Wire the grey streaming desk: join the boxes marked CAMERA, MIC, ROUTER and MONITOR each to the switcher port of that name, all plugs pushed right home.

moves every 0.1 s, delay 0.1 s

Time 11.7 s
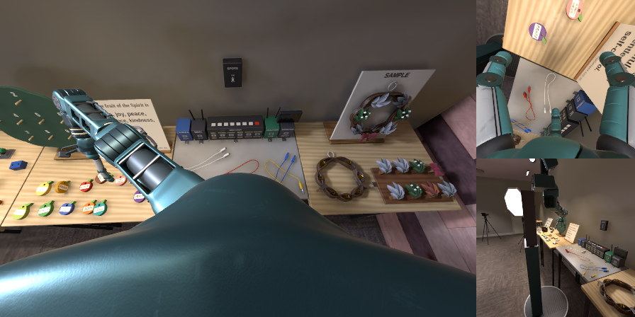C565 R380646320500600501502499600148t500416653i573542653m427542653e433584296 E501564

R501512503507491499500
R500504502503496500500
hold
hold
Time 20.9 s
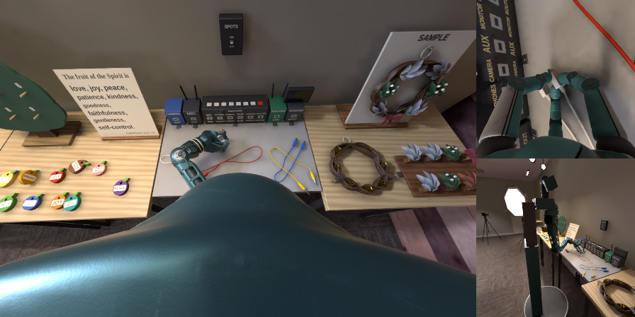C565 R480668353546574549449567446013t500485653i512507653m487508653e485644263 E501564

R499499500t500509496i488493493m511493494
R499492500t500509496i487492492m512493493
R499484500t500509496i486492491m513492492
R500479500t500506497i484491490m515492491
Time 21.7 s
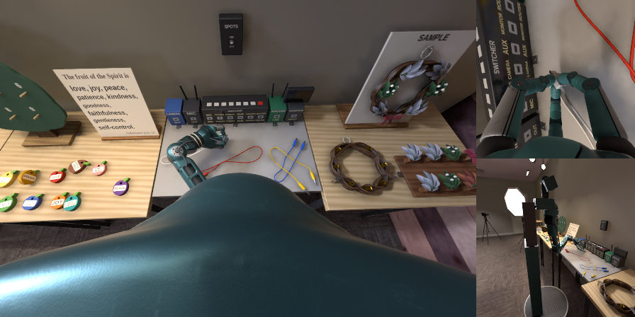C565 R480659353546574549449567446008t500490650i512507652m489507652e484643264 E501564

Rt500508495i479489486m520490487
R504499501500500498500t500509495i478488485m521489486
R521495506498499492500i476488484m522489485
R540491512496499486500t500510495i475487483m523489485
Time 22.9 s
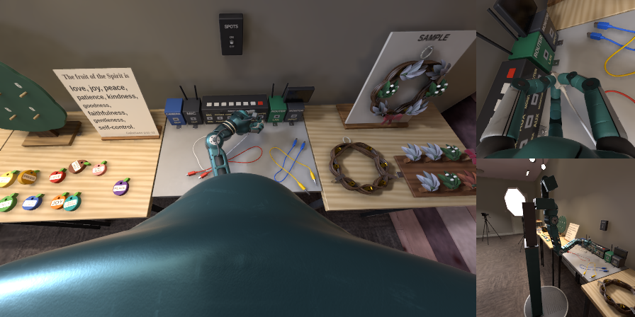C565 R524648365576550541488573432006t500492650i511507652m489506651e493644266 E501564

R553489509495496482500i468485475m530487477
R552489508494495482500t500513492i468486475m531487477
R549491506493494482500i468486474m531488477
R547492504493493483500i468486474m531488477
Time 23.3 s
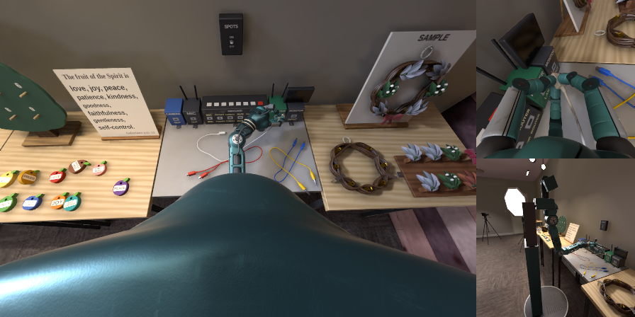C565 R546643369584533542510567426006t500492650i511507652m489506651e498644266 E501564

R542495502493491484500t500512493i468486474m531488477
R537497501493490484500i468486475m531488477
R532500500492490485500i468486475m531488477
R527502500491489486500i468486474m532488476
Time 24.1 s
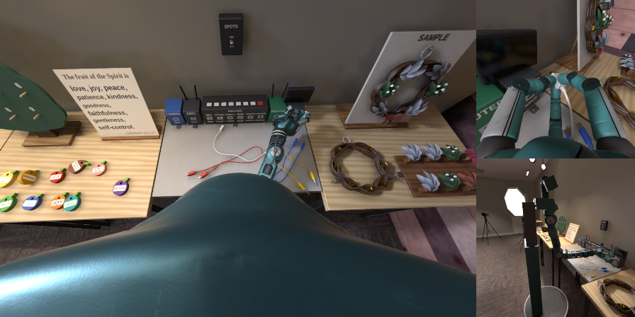C565 R571643369579511561554534423006t500492650i511506652m489506651e505645262 E501564

R500517501489487490500i467487474m532488476
R496517502488487490500i467487474m532488476
R493519503488488489500i467487474m532489476
R490520504488489489500t500510494i467487474m533489475
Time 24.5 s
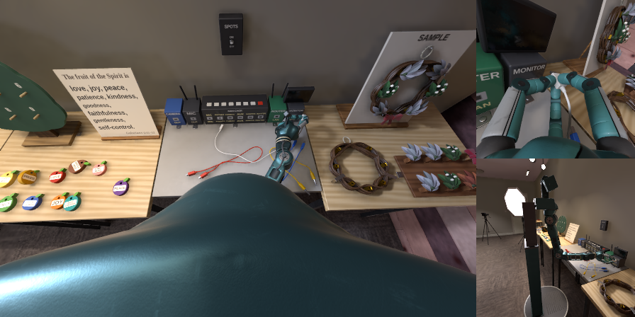C565 R570650370568511572571513431006t500492650i511506652m489506651e507645261 E501564

R488521505488489490500i467487474m533489475
R488519505488489490500i467487474m532489476
R492512503493493494500t500510495i467487475m532490477
R496505501497497498500i467487475m532490477
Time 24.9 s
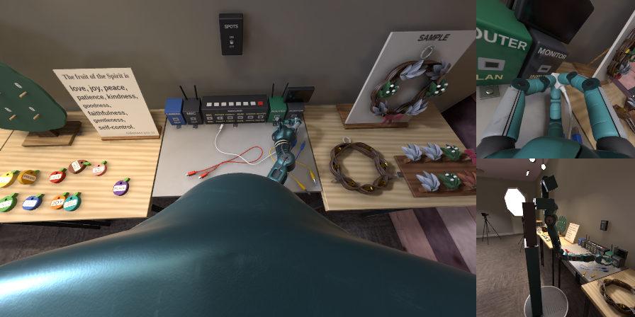C565 R565658372559514580581491442006t500492650i511506652m489506651e509644262 E501564

Rt500509495i467487474m532489476
Ri467487474m533489476
Ri467487474m533490476
Ri467488474m532490476
R500501502500499500500i467488474m532490476
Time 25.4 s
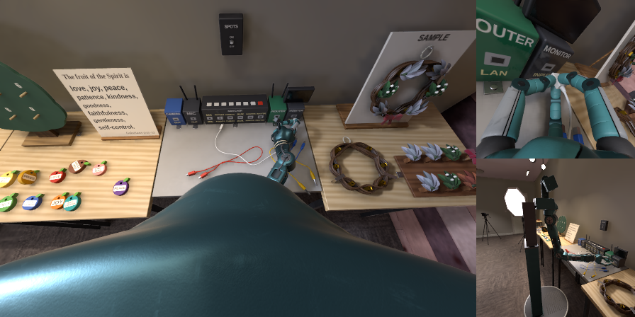C565 R565659372558515580582490443006t500492650i511506652m489506651e509644262 E501564

R500502506501497500500t500508496i467488474m533490476
R500503508502497500500i467488474m532490477
R500502508502498500500i467488474m532491477
R500501507t500518488i472484478m528484479
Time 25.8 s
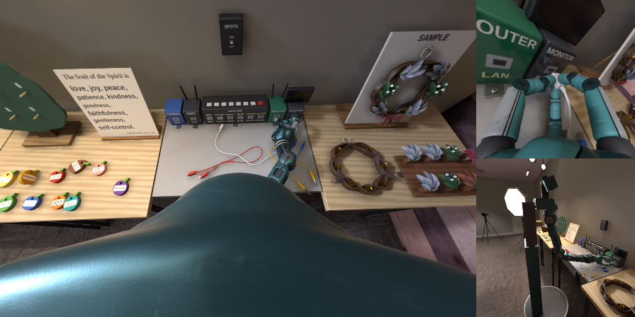C565 R565659374555514582583491445006t500492650i511507652m489506651e510644263 E501564

R500500506500499500500
R499500505
hold
Rt500516490
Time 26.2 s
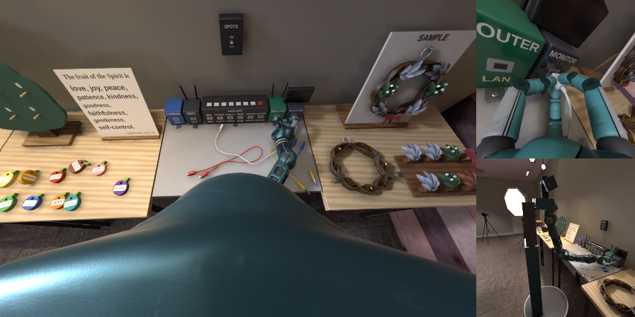C565 R565660377554513583584491446005t500493649i511507652m489506651e511643266 E501564

hold
hold
R500500506
R500500510
R500500512
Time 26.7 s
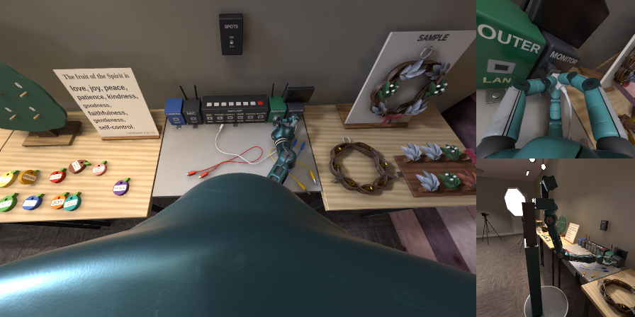C565 R565660378554513583584491446003t500496647i511507652m489506651e511643266 E501564

R502500512t500512492i471483478m528484478
R502500511
hold
hold
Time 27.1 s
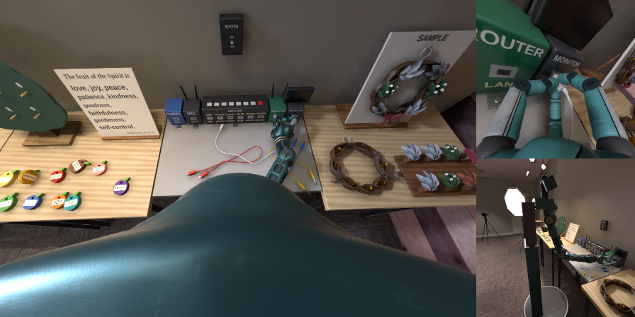C565 R564660380555513583584491446002t500497646i511506651m489506651e512643268 E501564

R502499510
R503499512
hold
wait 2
R502499504t500505498i485491491m515491491
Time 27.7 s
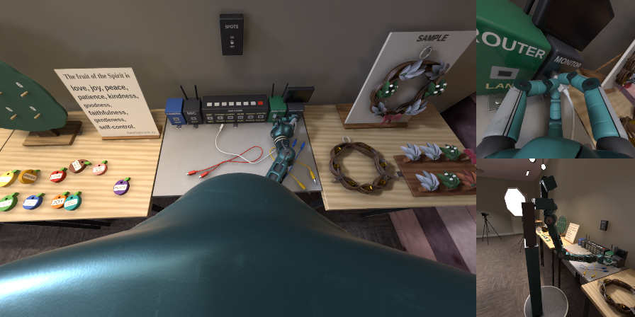C565 R564660381555513583584491446001t500499645i511506651m489506651e512643269 E501564

R501499499t500499500i499500500m501500500
R500500498t500499500i501500500m499500500
Rt500498500i501501500m499501500
Rt500498500i501501499m499501499
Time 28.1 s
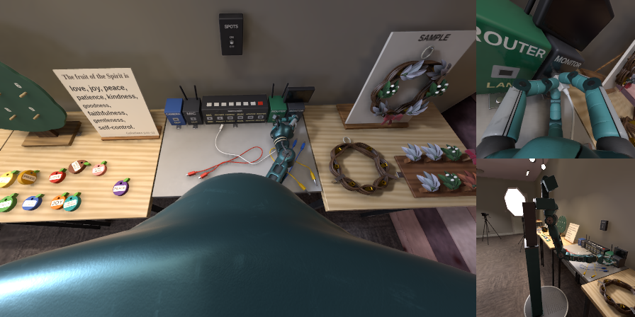C565 R564660379554513583584491446005t500498646i513508652m487507652e511643266 E501564

R500499500t500497500i501501499m499501499
R499498500t500491503i504502500m496502500
R497497499t500488505i504502501m495503501
R490496496t500488505m495503501
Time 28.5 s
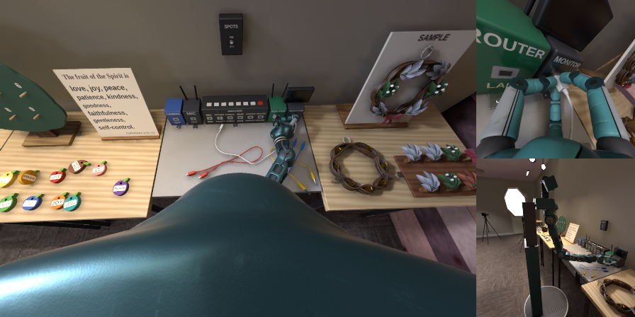C565 R564659379554513583584491446013t500492647i515509652m484509652e511643267 E501564

R483494492t500491504
R483487486m499500500
R487480481t500497501m501499500
R492475478
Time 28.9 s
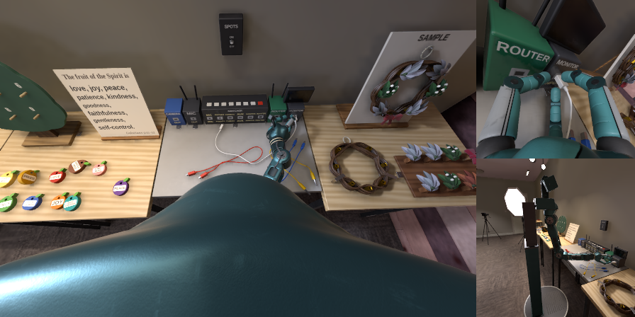C565 R558656375554513583584491446025t500481652i517510652m481511653e508644262 E501564

R494475479
R497483486
hold
hold
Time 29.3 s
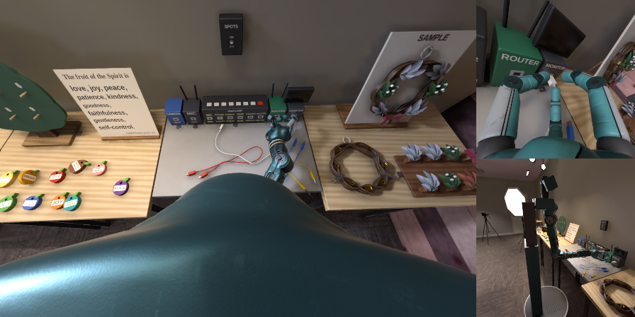C565 R556647368554513583584491446024t500480652i518510652m482510652e504646256 E501564

hold
hold
R506495500501502507500t500496501i503502500m497501500
R513490500501504514500t500494501i505503500m495503500
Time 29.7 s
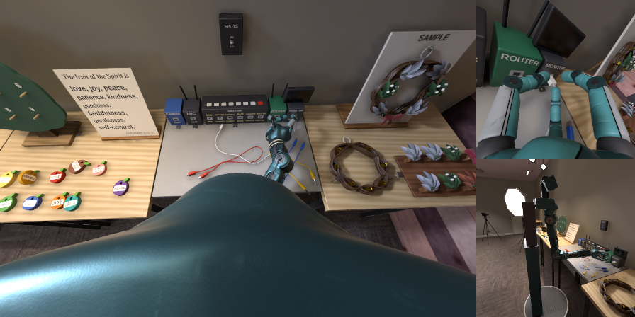C565 R556648368554514583584492446024t500480652i518510652m482510652e504646255 E501564

R517489501501506518500
R518491500500506518500t500497500
R518493499501506518500
R518494497501506518500
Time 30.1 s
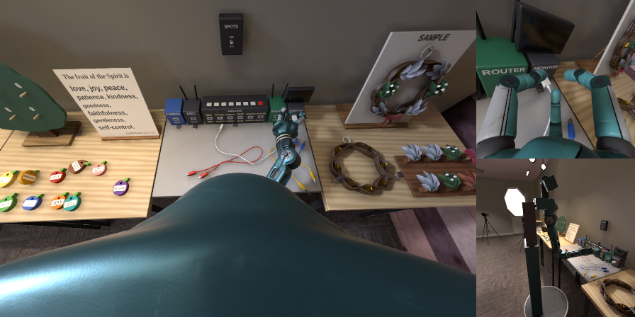C565 R563644368556526579579513440035t500474653i522513652m477513653e507645258 E501564

R518497496501507518500
R517499494501507518500
R516501492501507517500
R514503490500507517500
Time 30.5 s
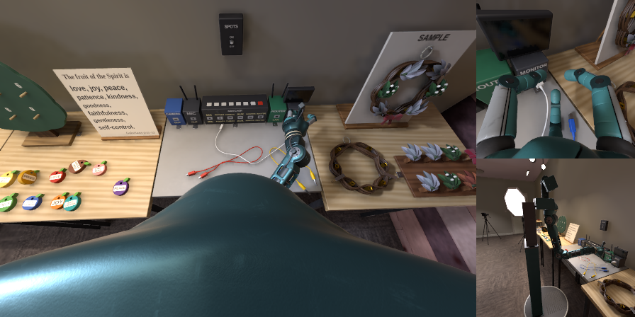C565 R569643366555538575569531434036t500474653i522513652m477513653e510644261 E501564

R513503489501508517500
R513504488501508517500
R512505487502507517500
R512506486502506518500
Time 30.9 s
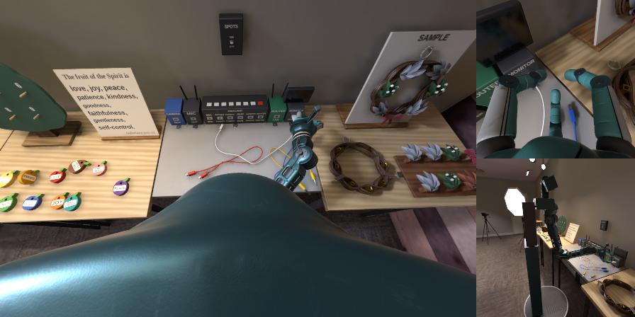C565 R575645361551550570552547428036t500474653i522513652m477513653e512644262 E501564

R511508485503506518500
R509509485503506518500
R506512485503505517500
R504514486504504517500
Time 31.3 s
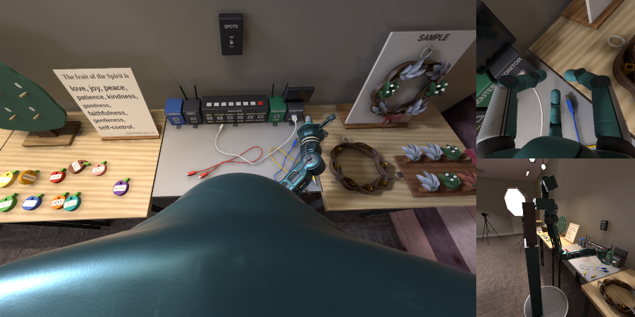C565 R579649355542560568529562427036t500474653i522513652m477513653e513644260 E501564

R501516487504504518500
R498517488504504518500
R495518489504503518500
R493519490504503518500
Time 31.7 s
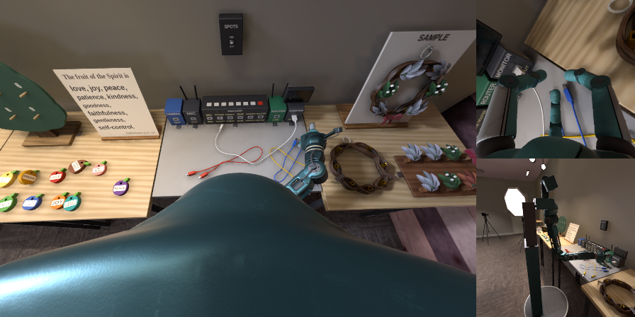C565 R579655349529565570508571430036t500474653i522513652m477513653e513644258 E501564

R491519490504503518500
R491517491504503517500
R494512494503502511500
hold
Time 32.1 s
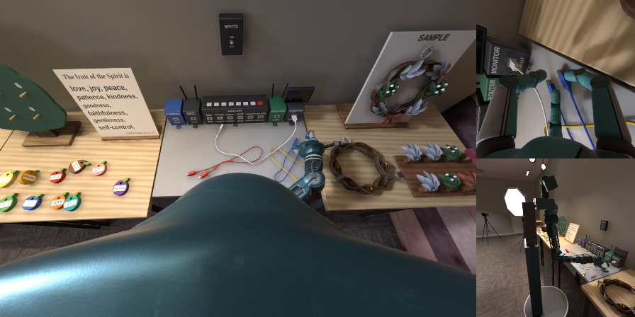C565 R575662346517567572490574434036t500474653i522513652m477513653e510645255 E501564

hold
hold
R500506500499500500500t500505500i496498500m504497500
R500512500
R500514500t500505500i496498500m505497500
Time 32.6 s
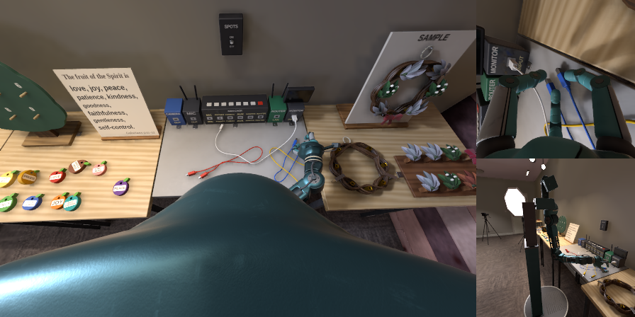C565 R575664345515567573486574435035t500475653i522513652m477513653e510645254 E501564

R500511500t500505500i496497500m505497500
R500506500t500505500i496498500m505497500
R499504499t500505500i496498500m504498500
Rt500505500i496498500m504498500
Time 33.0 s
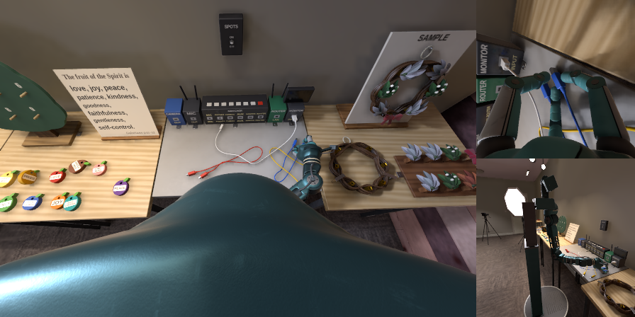C565 R575668346515567573486574435022t500481653i517510652m483510652e510645254 E501564

Rt500505500i497498500m504498500
Rt500505500i501501500m499500500
Rt500505500
Rt500505500
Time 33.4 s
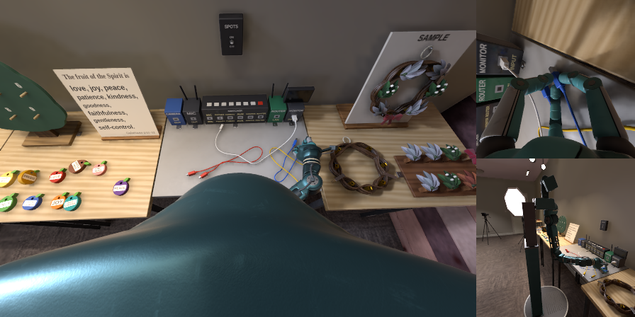C565 R575668345516567573486574435012t500488653i514508652m487507653e509645254 E501564

Rt500502499i501500500m500500501
R500502500t500509495i489494495m511494494
Rt500506496i491495496m510495495
R500501500m508496496
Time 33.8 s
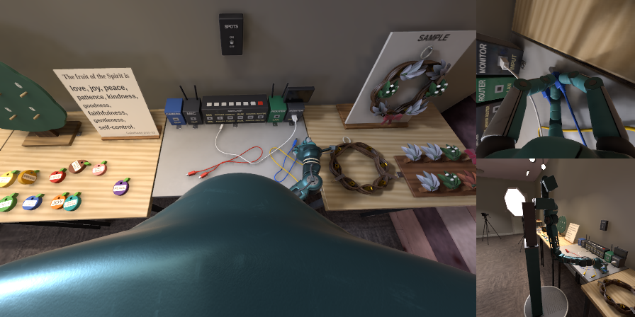C565 R575668345515567573486574435010t500491652i514508651m487507652e509645254 E501564

R500493500t500506497i492496496m508496496
R500484500t500507497i491495496m509495496
R500478500i489494494m511494494
R500479500t500505497i487493493m512494493
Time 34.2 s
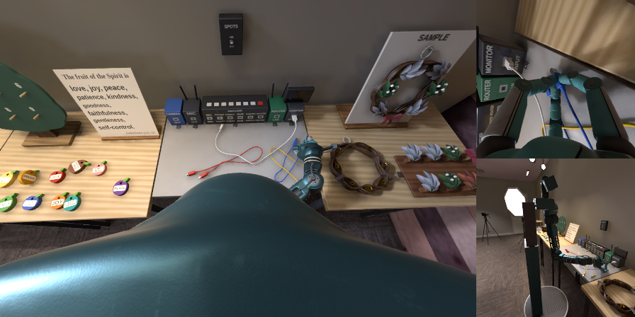C565 R575664345515567573486574434006t500494651i513507651m488507651e509645254 E501564

R500486500t500505497i486493493m513494493
Rt500506497i485493492m514493492
Rt500507496i484492491m515493491
Ri483492490m516493491
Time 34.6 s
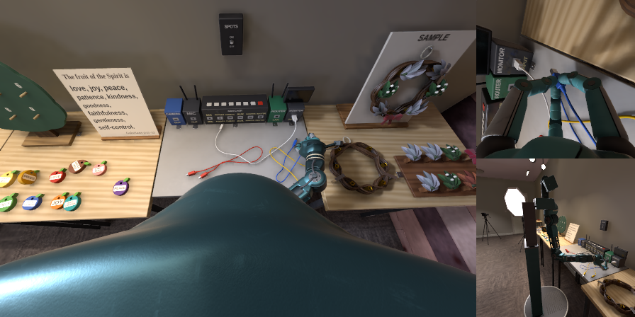C565 R575660345515567573486574434005t500494650i512507651m489506651e510645254 E501564

R500498501499500499500t500508496i482491489m517492490
R500490506498499493500i481491488m518492489
R500481512496498486500t500509495i480490487m519491488
R499478516494497482500i479490486m521491487
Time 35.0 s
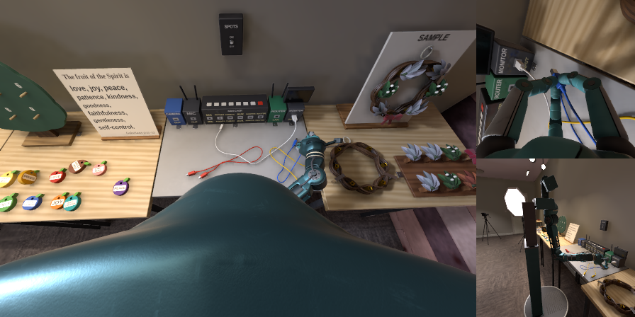C565 R575657347519567571492574433005t500495650i512507651m489506651e510645255 E501564

R497479517494496482500t500510494i478490485m522491486
R494483517494496482500i477489485m523490486
R493486517494496482500t500511494i476489484m524490485
R491490517494495482500t500511493i475489483m524490484
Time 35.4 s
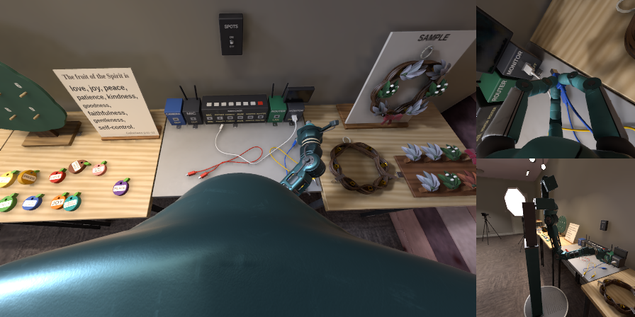C565 R574649354533567567514566426004t500495650i512507651m489506651e512644259 E501564

R490492516494495482500t500512493i474488482m525489483
R489495515494495482500t500513492i473488481m526489481
R489497514495494482500i472487480m527489481
R489498514495493482500t500514491i471487478m528488479
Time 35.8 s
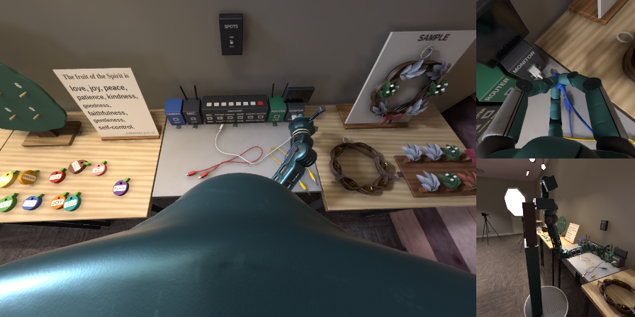C565 R570646360545563563534553423003t500496650i512507651m490506651e511644262 E501564

R489499512495493482500i470487478m529488479
R488500511496493483500i470487477m529488478
R488502510496492483500i469487477m530488478
R488503509497491483500i469487477m530488478
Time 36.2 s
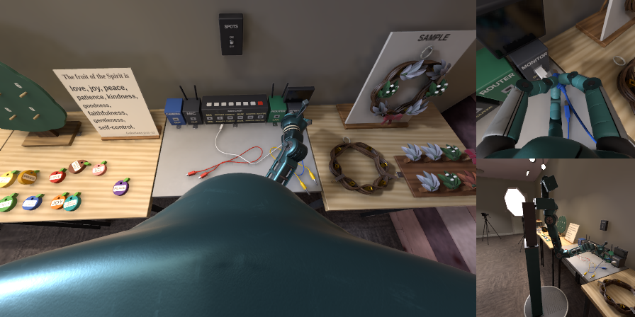C565 R566646365554554565554537424003t500496650i512507651m490506651e510644263 E501564

R487504507497491483500i469487477m530488478
R485506505499491483500t500513492i469487477m530489478
R483509504500491483500i469487476m530489478
R481513503501491483500i469487476m530489478
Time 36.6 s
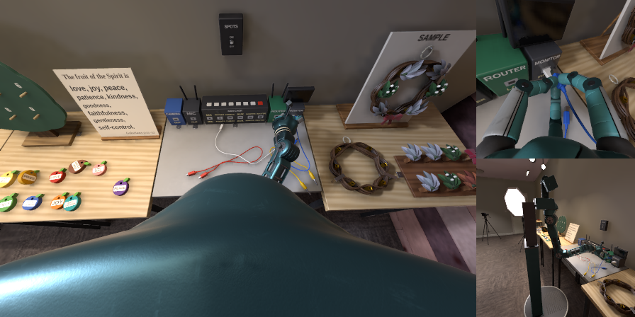C565 R560648368557542570570519431003t500496650i512507651m490506651e507645262 E501564

R479515503501491483500i468487476m530489478
R478517503502491483500i468487476m530489478
R477519504503491482500t500512492i468487475m531489477
R476519504504491482500i468487475m531489477
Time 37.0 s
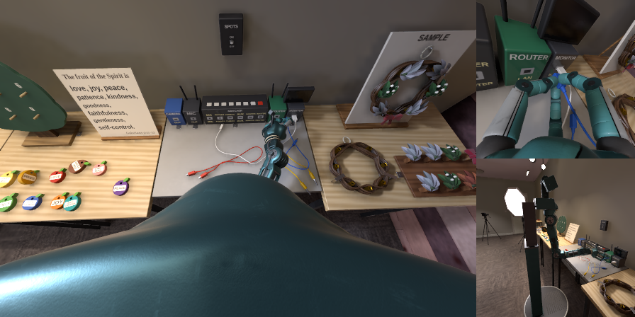C565 R552654370557527578581502441003t500496650i512507651m490506651e503646257 E501564

R476518503504492483500t500512493i468487475m531489477
R484511501502495489500i468487475m531489477
R493505500t500511493i468487475m531489477
Ri468487475m531489477
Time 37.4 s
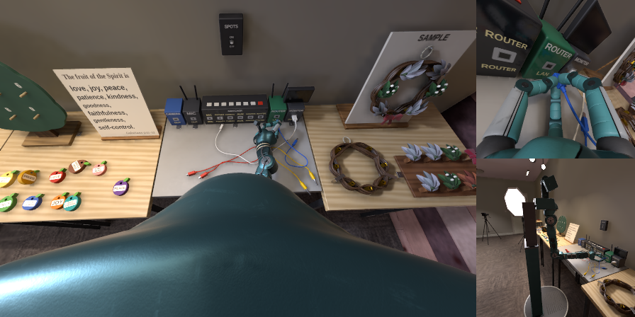C565 R544659371553514584585489448003t500496650i512507651m490506651e501646253 E501564

Ri468487475m531489477
Rt500511494i468487475m531489477
Ri468487475m532489477
Ri467487475m532489476
R501499501i467487475m532489476
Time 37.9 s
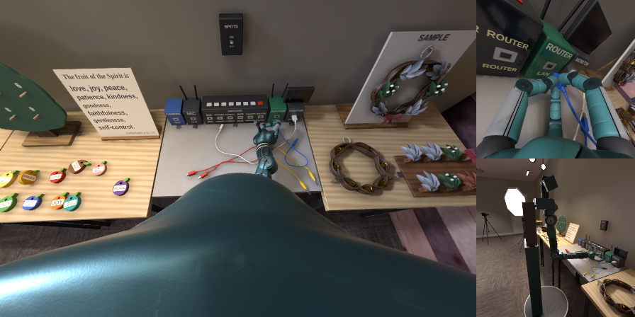C565 R543659371553513584585488448003t500496650i512507651m490506651e501646253 E501564

Rt500510494i467487475m532489476
Ri467487475m532490476
Ri467487475m532490476
Ri467488475m532490476
R499501502501499500500i467488475m532490476
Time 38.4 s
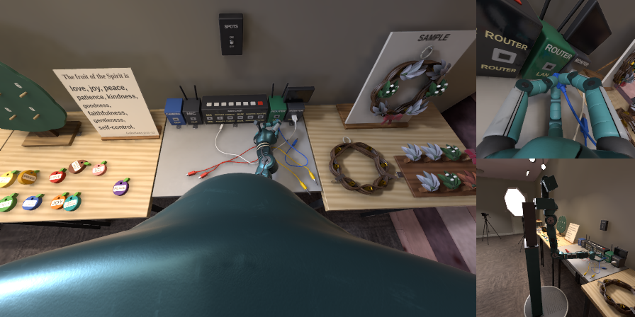C565 R544659371553513584585488448003t500496650i512507651m490506651e501646253 E501564

R499503505502497501500i467488475m532490476
R500504507503496501500t501509495i467488475m532490476
R500502507502497501500i467488475m532490476
R500500507i467488475m532490476
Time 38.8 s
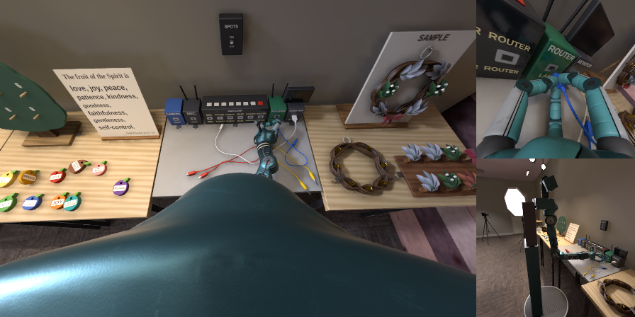C565 R543660373551512585586490450003t500496650i512507651m490506651e502646255 E501564

R499500506i467488474m532490476
R500500504i467488474m532490476
R500500502t501508495i467488475m532491476
R500500502i468489475m532491477
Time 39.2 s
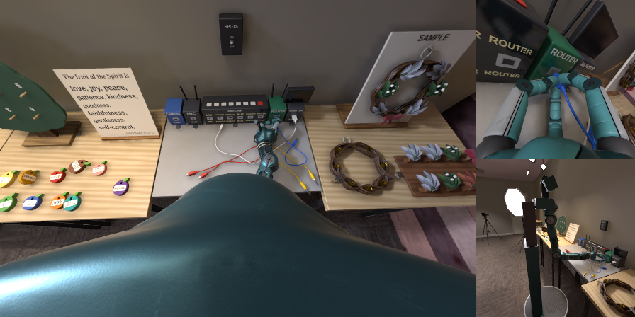C565 R543660375549511586587491452003t500496650i512507651m490506650e503646257 E501564

Rt501508496i468489476m531491478
Ri468489476m531492478
R500500503i468489476m531492478
R501500507t501508496i467489475m532491477
R501500509i467489475m532491477
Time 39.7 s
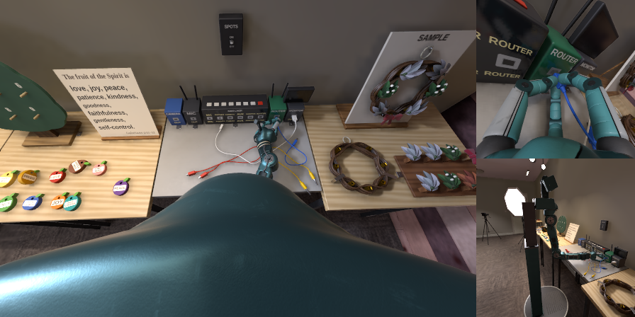C565 R543660376549511586587491452003t500496650i512507651m490506650e503646257 E501564

R501500509t501507496i467489476m532492478
R501500510t501507496i467489476m532492478
R501500512i467489476m532492478
R501499511i467489476m532492478
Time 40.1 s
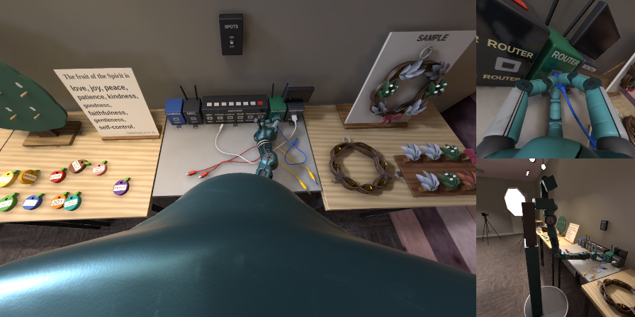C565 R543660378549511586587491451003t500496650i512507651m490506650e504645260 E501564

R501499509500499500500t500517488i474485481m526485481
hold
R501499509
hold
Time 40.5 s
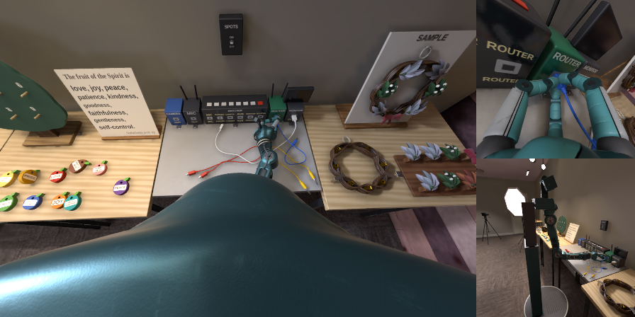C565 R543660379549512586587491452002t500498648i512507651m490506651e504645261 E501564

R502498508t500512492m527485480
R502498509
hold
R503498509
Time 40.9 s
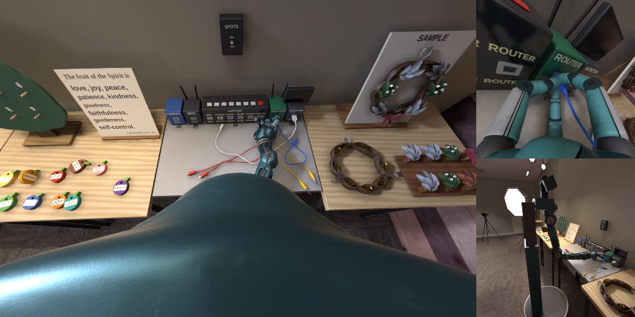C565 R543660379549512586587491452001t500500647i512507651m490506650e504645261 E501564

Rt500513491m526485480
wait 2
R503498511
R504498514
R504498513500500500500
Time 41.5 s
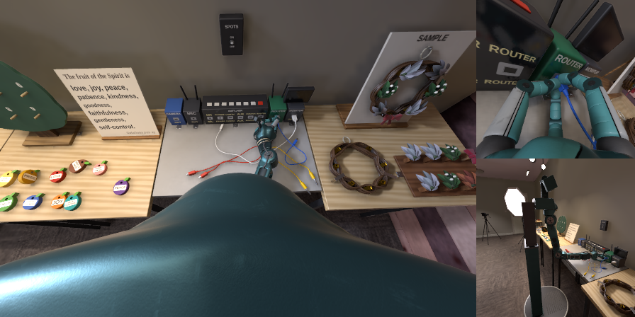C565 R543660380549512586587491452001t500501646i512507651m490506650e505645262 E501564

Rt500509494
hold
hold
R506498513
R506498516
